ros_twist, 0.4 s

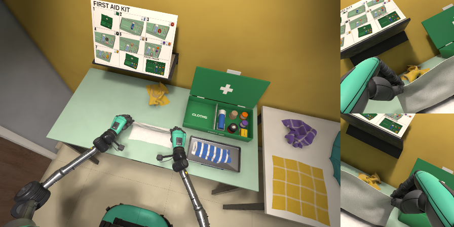R 659 -115 116, 60 31 -74, 76 5 64, 0, tips 15 43 125, 23 51 126, 4 49 126, -13 47 121, -28 49 109. L 659 129 118, 60 -30 -74, -76 5 -65, 0, tips 14 -40 125, 22 -50 125, 4 -48 126, -13 -47 122, -28 -49 109. Base. Camera 271 -148 1019, 48 7 -87, 23 -97 5

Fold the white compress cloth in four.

right_twist: {linear: {x: 0.079, y: 0.000, z: 0.038}, angular: {x: 0.00, y: 0.07, z: 0.00}}
right_gripper: {position: 0.000}
right_thumb: {thumb_x: -0.001, thumb_y: -0.002, thumb_z: -0.001}
right_index: {index_x: 0.000, index_y: 0.000, index_z: 0.000}
right_middle: {middle_x: 0.000, middle_y: 0.000, middle_z: 0.000}
right_ring: {ring_x: 0.000, ring_y: 0.000, ring_z: 0.000}
right_little: {little_x: 0.000, little_y: 0.000, little_z: 0.000}
left_twist: {linear: {x: 0.079, y: 0.001, z: 0.038}, angular: {x: 0.01, y: 0.08, z: 0.00}}
left_gripper: {position: 0.000}
left_thumb: {thumb_x: 0.000, thumb_y: 0.000, thumb_z: 0.000}
left_index: {index_x: 0.000, index_y: 0.000, index_z: 0.000}
left_middle: {middle_x: 0.001, middle_y: 0.003, middle_z: -0.001}
left_ring: {ring_x: 0.000, ring_y: 0.000, ring_z: 0.000}
left_little: {little_x: 0.000, little_y: 0.000, little_z: 0.000}
cmd_vel: {linear: {x: 0.000, y: 0.000}, angular: {z: 0.000}}
